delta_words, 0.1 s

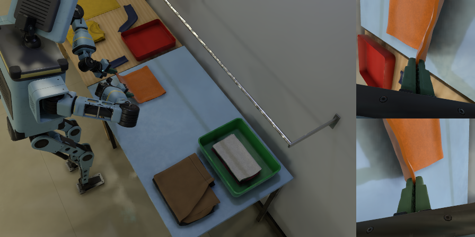R -280 1637 1229, 61 70 36, 61 -71 36, 3. L -393 1639 1411, 61 71 35, -62 70 -35, 3. Base. Camera 1730, 0 84 55, 100 1 0

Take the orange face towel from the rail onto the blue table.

R left 14 down 23 near 8 tipaway 0 close 2 L left 14 down 24 near 7 tipaway 0 close 3 B500500500
